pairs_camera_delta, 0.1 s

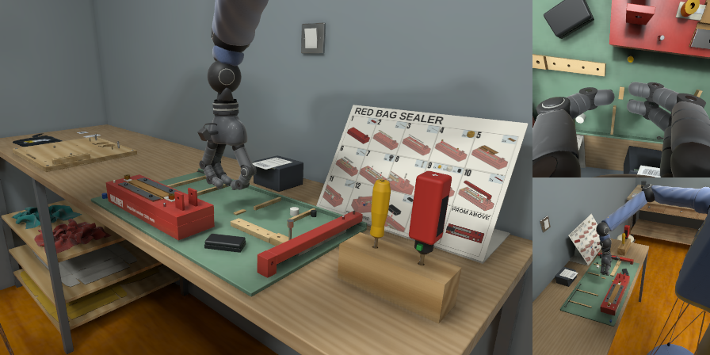R -91 24 977, 2 96 27, -75 -16 64, 19, tips 0 -22 158, 15 20 160, -15 20 160. Camera 406, 0 -95 -30

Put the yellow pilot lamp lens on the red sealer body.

position x=+0 y=+8 z=+2 rotation rx=-0.1 ry=+4.1 rz=+1.2 grip=-1 thumb thumb_x=+0 thumb_y=+0 thumb_z=+0 index index_x=+0 index_y=+0 index_z=+0 middle middle_x=+0 middle_y=+0 middle_z=+0
